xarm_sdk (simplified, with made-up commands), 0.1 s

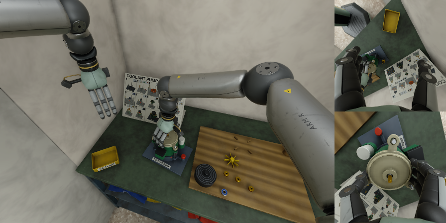R 567 -11 1005, -1 1 -100, -65 76 1, 97, tips 0 -59 145, 23 50 146, 0 55 147, -23 51 147. L 587 246 1225, -1 0 -100, 87 49 -1, 126, tips 0 76 145, 23 -74 147, 0 -74 147, -23 -74 147. Base. Head -1 45. Camera 138 0 1617, 70 -1 -71, -2 -100 0
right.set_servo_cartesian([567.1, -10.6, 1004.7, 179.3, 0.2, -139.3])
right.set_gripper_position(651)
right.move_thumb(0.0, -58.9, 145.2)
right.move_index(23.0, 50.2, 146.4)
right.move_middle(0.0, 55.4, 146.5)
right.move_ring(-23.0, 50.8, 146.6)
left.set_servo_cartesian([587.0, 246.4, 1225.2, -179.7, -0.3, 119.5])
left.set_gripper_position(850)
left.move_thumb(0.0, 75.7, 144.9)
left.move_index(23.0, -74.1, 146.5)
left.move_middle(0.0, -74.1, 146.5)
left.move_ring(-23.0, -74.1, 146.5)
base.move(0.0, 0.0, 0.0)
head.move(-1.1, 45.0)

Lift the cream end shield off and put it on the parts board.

right.set_servo_cartesian([567.5, -10.5, 1008.3, 179.2, 0.1, -139.4])
right.set_gripper_position(550)
right.move_thumb(0.0, -14.4, 139.6)
right.move_index(23.0, 24.6, 144.3)
right.move_middle(0.0, 27.6, 145.5)
right.move_ring(-23.0, 24.1, 144.5)
left.set_servo_cartesian([586.9, 246.4, 1225.3, -179.7, -0.3, 119.5])
base.move(-0.1, 0.1, 0.0)
